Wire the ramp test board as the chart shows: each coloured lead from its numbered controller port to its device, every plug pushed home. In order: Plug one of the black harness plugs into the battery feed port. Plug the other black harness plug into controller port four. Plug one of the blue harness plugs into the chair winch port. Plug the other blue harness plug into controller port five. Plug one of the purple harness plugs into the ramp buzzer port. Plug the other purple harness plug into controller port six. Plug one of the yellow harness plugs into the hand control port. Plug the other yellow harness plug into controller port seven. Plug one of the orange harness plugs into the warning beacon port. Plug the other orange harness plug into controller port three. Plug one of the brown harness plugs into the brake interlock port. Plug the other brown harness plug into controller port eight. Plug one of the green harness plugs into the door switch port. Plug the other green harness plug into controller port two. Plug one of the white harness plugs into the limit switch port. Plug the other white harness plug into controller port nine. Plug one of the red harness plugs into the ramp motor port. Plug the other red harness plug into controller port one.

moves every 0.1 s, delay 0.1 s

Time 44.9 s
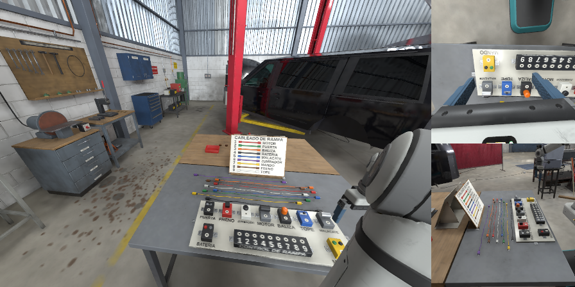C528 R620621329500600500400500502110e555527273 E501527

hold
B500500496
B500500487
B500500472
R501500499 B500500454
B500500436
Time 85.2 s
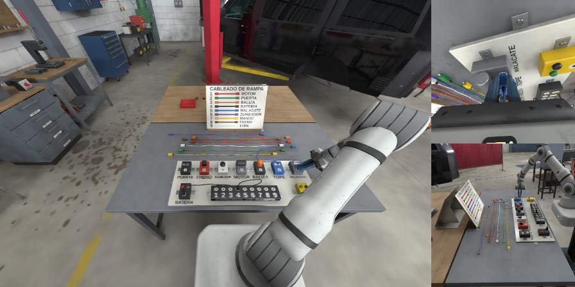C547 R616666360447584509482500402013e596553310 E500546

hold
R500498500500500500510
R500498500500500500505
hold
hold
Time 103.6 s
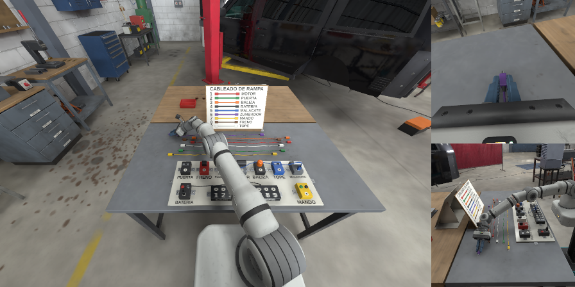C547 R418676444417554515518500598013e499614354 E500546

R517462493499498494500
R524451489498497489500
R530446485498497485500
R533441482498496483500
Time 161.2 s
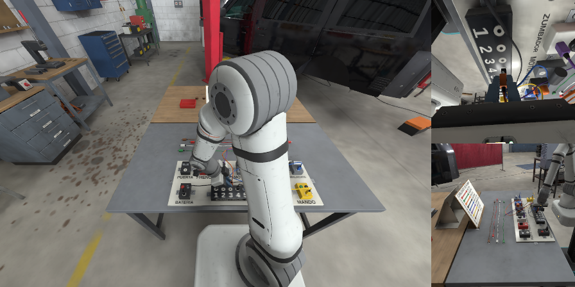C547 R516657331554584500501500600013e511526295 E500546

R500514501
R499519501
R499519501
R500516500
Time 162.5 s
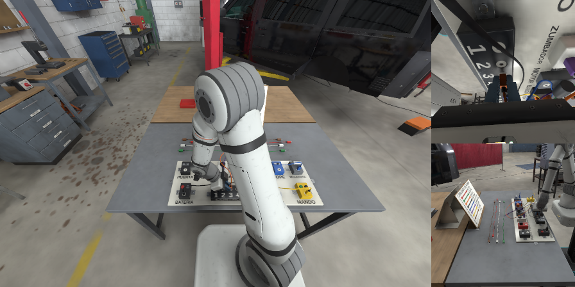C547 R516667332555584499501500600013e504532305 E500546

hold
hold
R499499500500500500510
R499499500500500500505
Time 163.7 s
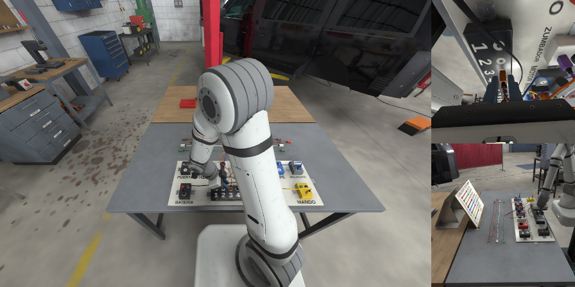C547 R513662331554584499501500600018e506529300 E500546

R496455508
R507449513500499501500
R516447519500498503500
R527458528500495508500
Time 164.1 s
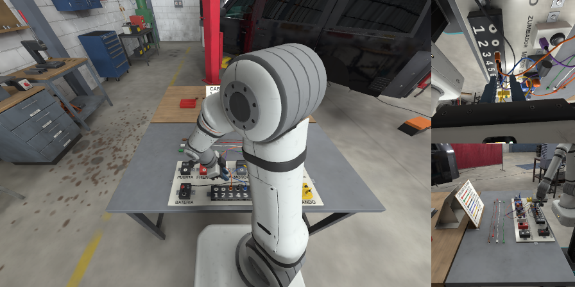C547 R513643335552585500500500600024e515522289 E500546

R536473538499491514500
R543488545498487518500
R546496549497483520500
R545499547495478520500
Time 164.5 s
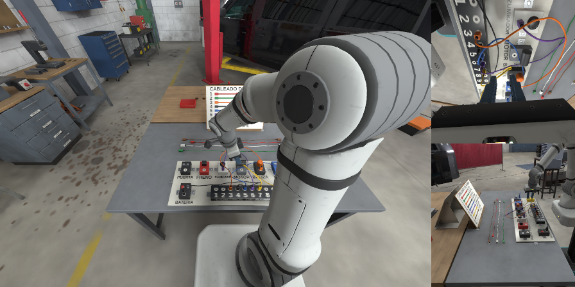C547 R528633351533594504486501599024e529518280 E500546

R542500544494473519500
R538500539493467516500
R535500536493463514500
R535500536491460513500
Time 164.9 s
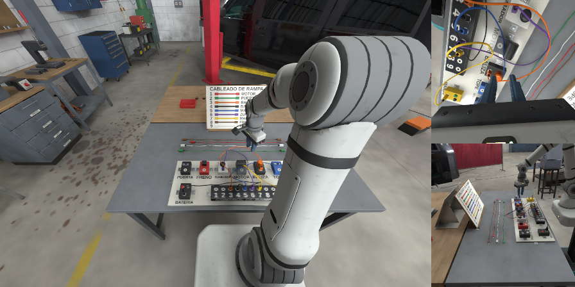C547 R544633368506600502448501585024e536520289 E500546

R537500537488457512500
R539500539485454510500
R539500540484453507500
R539500540483454504500
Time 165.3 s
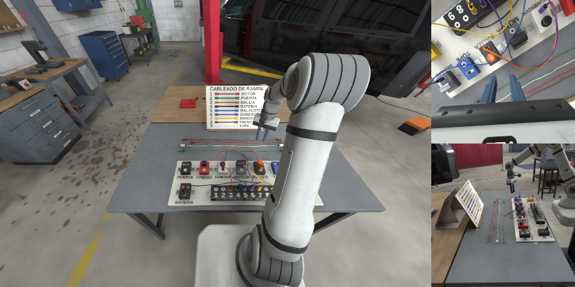C547 R560632383493598484408500539024e546529309 E500546

R539500539482454502500
R539500540482454499500
R539500541482454495500
R538501541483454492500
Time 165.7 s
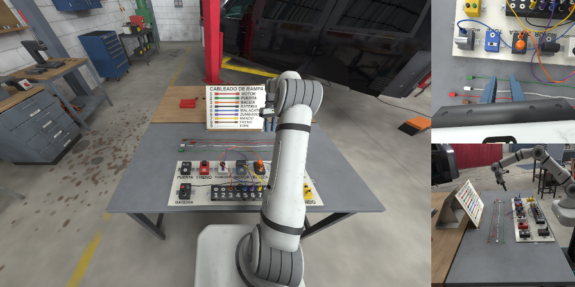C547 R578632401513590458405499468024e552554338 E500546

R537503540485454490500
R536511537487457488500
R534523533489460486500
R531537529491464485500
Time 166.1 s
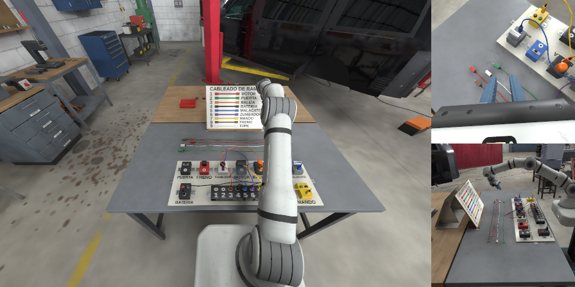C547 R591635414546579459434499425024e551568347 E500546

R529548526493467485500
R527553523495469486500
R524553522496470486500
R519544518498475488500
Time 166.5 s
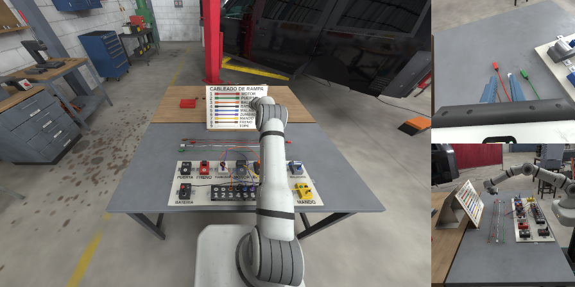C547 R604655424574564479473499404024e549578352 E500546

R513532513500481491500
R507518508501488495500
R501508504
R499502502
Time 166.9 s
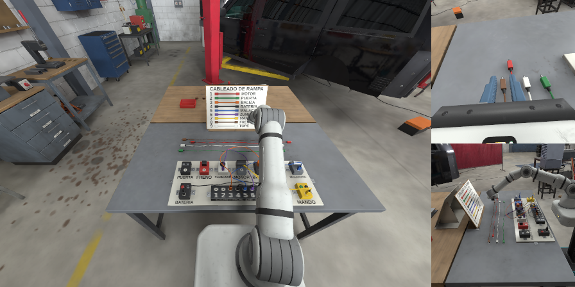C547 R609666429584555496495500400024e549583354 E500546

hold
hold
R501502500
R502506500500499500500
R504513500500498500500
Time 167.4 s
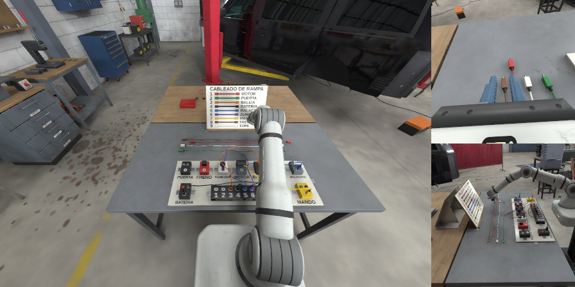C547 R609667429584555496496500400024e550583354 E500546

R506518500500498500500
R507520500500498500500
R507518500500498500500
R505514500500498500500
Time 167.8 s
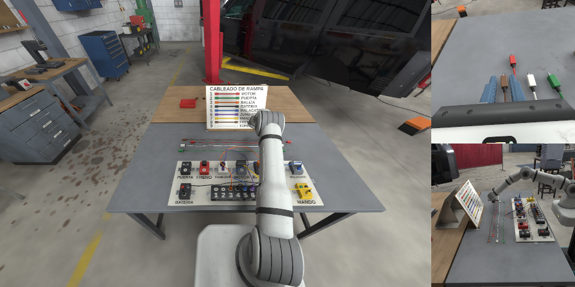C547 R611674429584555499499500400024e551587355 E500546

R503510500500498500500
hold
hold
hold
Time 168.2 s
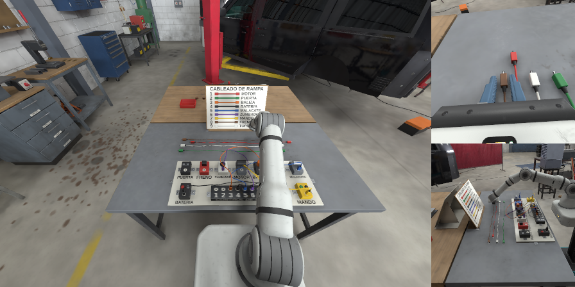C547 R613678429584555500501500400024e552589356 E500546

R500500500500500500476
hold
hold
hold
hold
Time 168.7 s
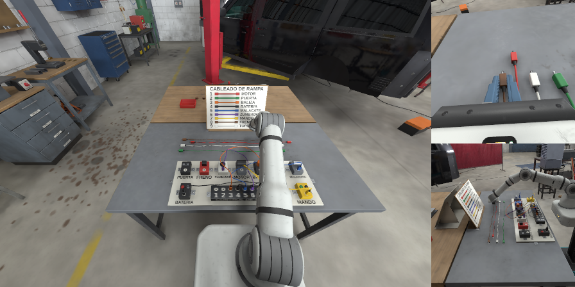C547 R613678429584555500501500400013e552589356 E500546

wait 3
R499494499
R496487499500502501500
R489472497501507504500
R482460495501513507500
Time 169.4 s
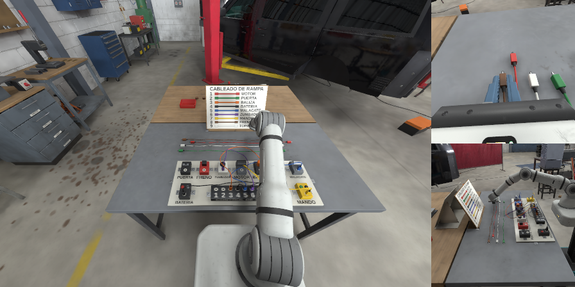C547 R612676429584555500500500400013e551588355 E500546

R473448492502522511500
R466443490503529514500
R461439489504532516500
R459441487506533517500
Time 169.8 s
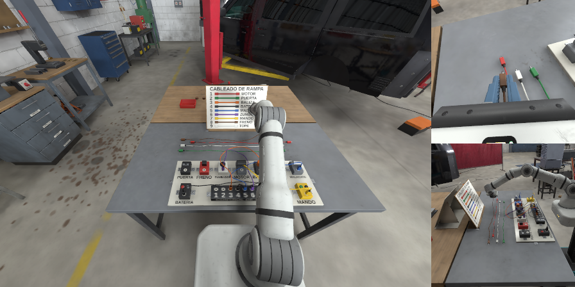C547 R600654426569568477467501405013e548579353 E500546

R457447484509534516500
R455458480511535515500
R451474474512536514500
R447488468514537513500
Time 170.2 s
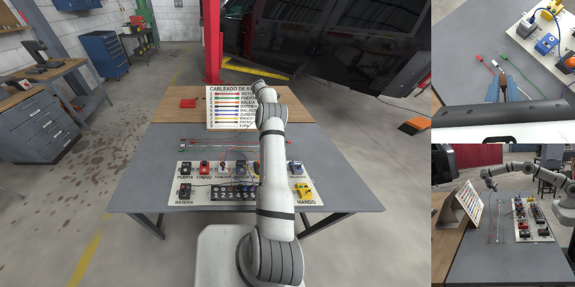C547 R584636421542583463432501426013e548574351 E500546

R444496464516537511500
R443499463518537508500
R443500464519537506500
R443500464519537504500
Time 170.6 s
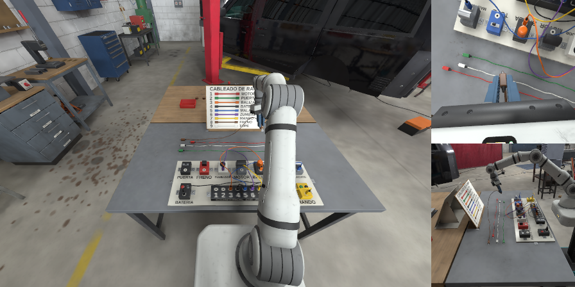C547 R560633406509596472403502475013e544545331 E500546

R442500464519537502500
R442500464519537499500
R443500465519537496500
R444500466518536494500
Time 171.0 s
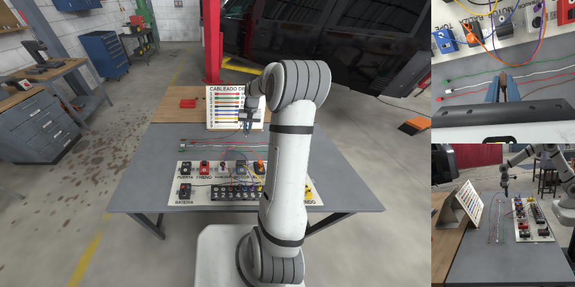C547 R539633394500600494402501521013e537532314 E500546

R447500468516534492500
R451500470514532491500
R453501472513530490500
R454501473511530489500
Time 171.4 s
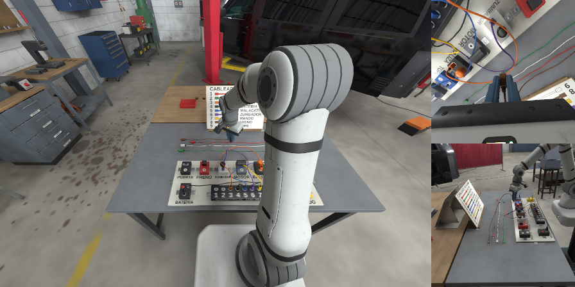C547 R517633381514598515423501564013e527523297 E500546

R453500473510531488500
R451502472509533486500
R452507472508532486500
R459519476505526488500
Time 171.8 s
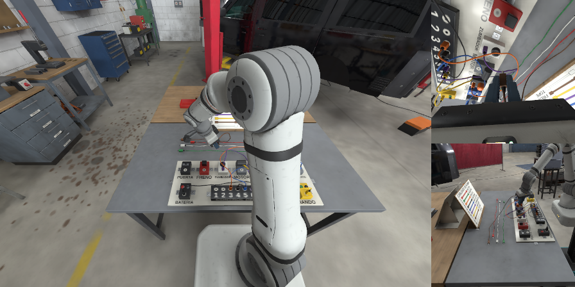C547 R498633369538591517458501591013e514525296 E500546

R469533481502517492500
R481545487501509496500
R488547492
R493538495
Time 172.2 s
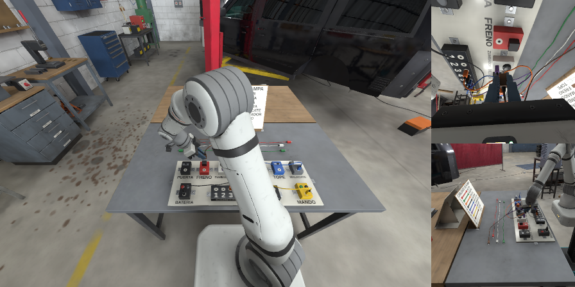C547 R484648361554584509484500599013e496536306 E500546

R496524497
R498511499
hold
hold
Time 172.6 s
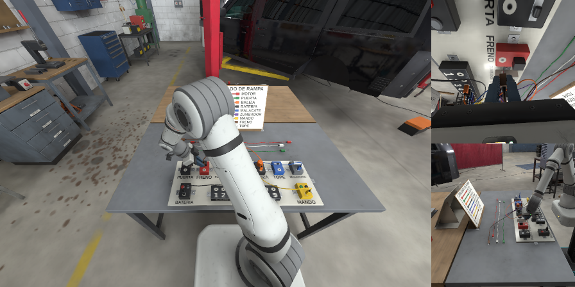C547 R482657360554584509484500599013e493539308 E500546

R500506500
R500514500
R500519500
R500518500
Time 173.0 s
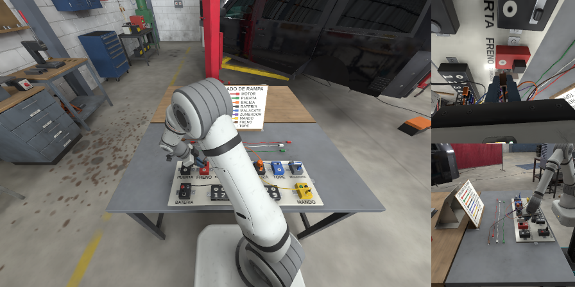C547 R482659360553584509484500599013e492540309 E500546

R500515500
R500512500
R500510500
R501511500
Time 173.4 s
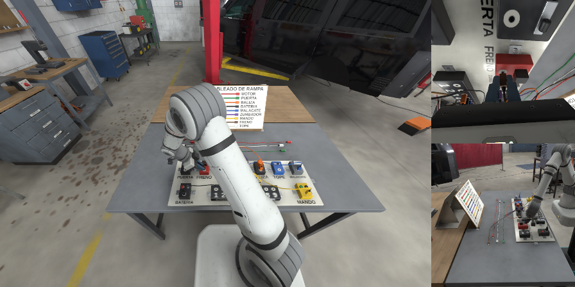C547 R482665360554584509484500599013e490543312 E500546

hold
hold
hold
R500502500
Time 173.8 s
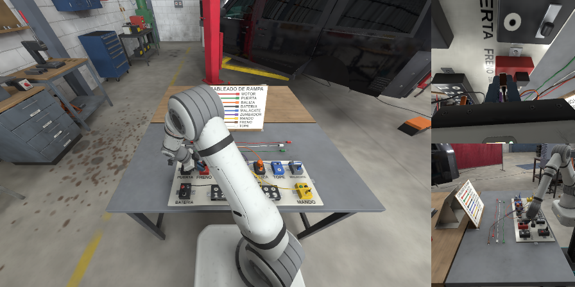C547 R482667360554584509484500599013e489544313 E500546

R500499500
R500498500
hold
hold
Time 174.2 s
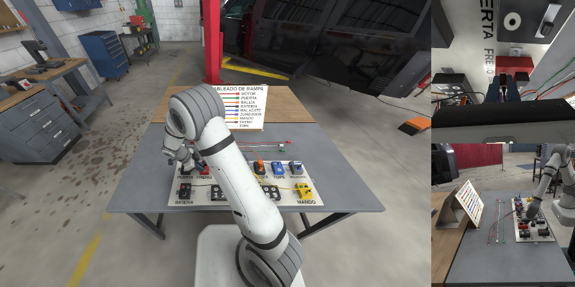C547 R482667360553584509484500599013e489544312 E500546

R500498500500500500510
R500498500500500500505
hold
hold
R498498500
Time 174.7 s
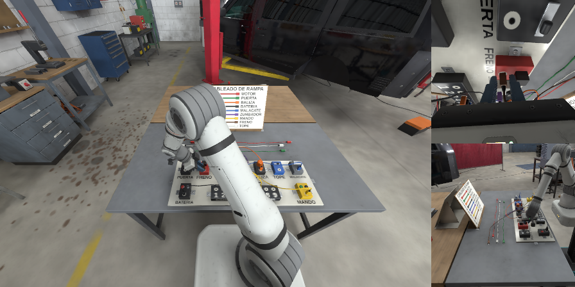C547 R482666360553584509484500599023e490544312 E500546

R496494499
R492486498
R487477498
R485466501500500500506
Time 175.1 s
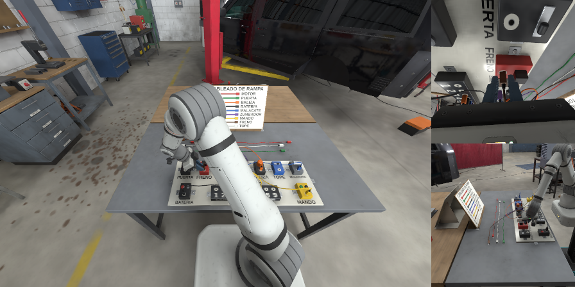C547 R480664360553584509484500599018e490543311 E500546

R486457506
R488449514499500502500
R489446523499501506500
R488455534497502516500
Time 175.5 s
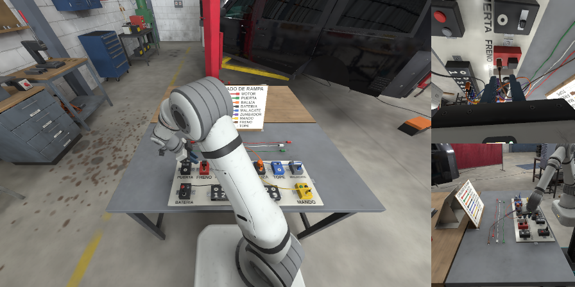C547 R474647362552585509483500599024e493537306 E500546

R485471546495504528500
R482486556494505539500
R480495563494505546500
R479499565495505550500
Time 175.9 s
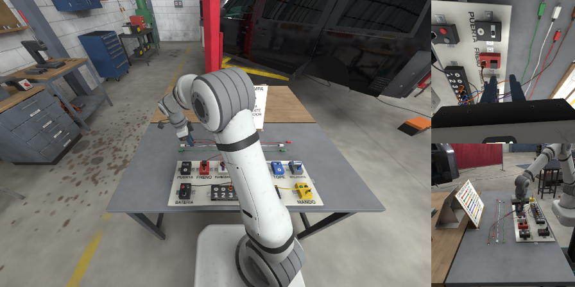C547 R468633379520598502488501599024e504535309 E500546

R479500566496506551500
R479507562497506547500
R480519555498505541500
R481535546499504532500
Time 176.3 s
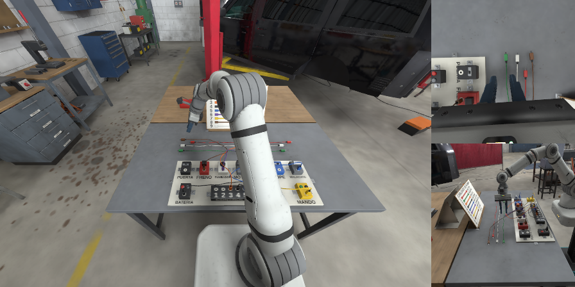C547 R460633405454589497495501600024e514544326 E500546

R482549537500504524500
R482557530500503519500
R482559527500502516500
R485551523500502513500
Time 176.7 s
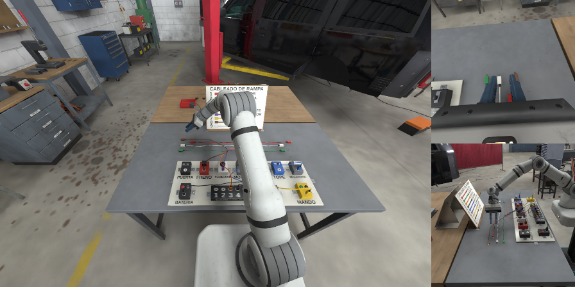C547 R452653423423564499499500600024e516571348 E500546

R489538515500502510500
R494522508500501506500
hold
hold
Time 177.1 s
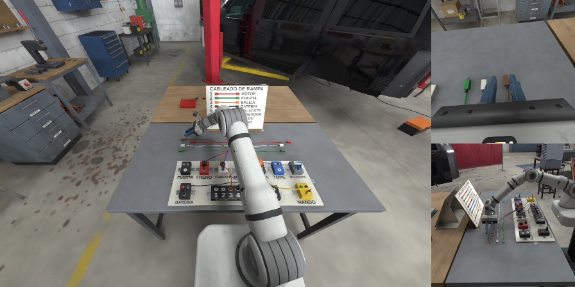C547 R448666429416555500501500600024e515583353 E500546

R500501498500501500500
hold
hold
hold
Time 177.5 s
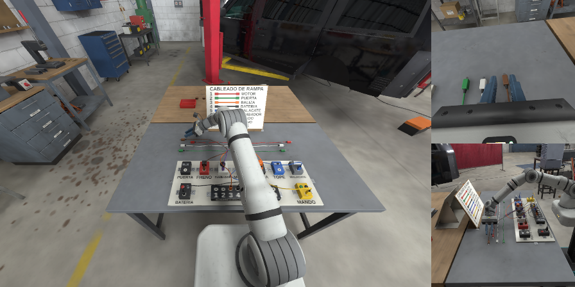C547 R448666429416554501501500600024e515583353 E500546

R497503501500498500500
R494507501500496500500
R490514502500494500500
R488518502500493500500
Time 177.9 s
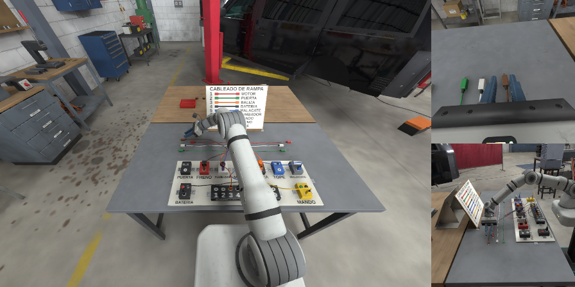C547 R447668430416554498498500600024e515586354 E500546

R489520501500495500500
R491519500500497501500
R494513499
R497509499
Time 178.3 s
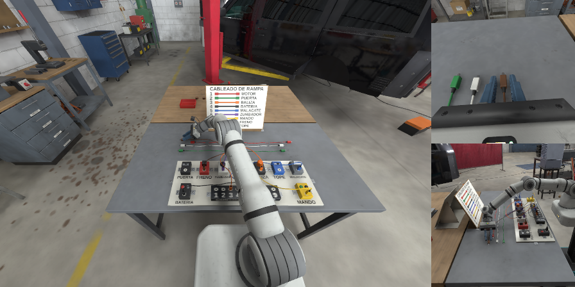C547 R442676430416554492491500600024e512597356 E500546

R499504500
R500502500
hold
R500499500500500500476
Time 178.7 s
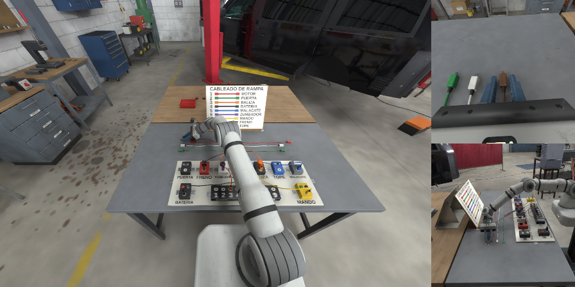C547 R442678430416554492491500600024e512600357 E500546

hold
hold
hold
hold
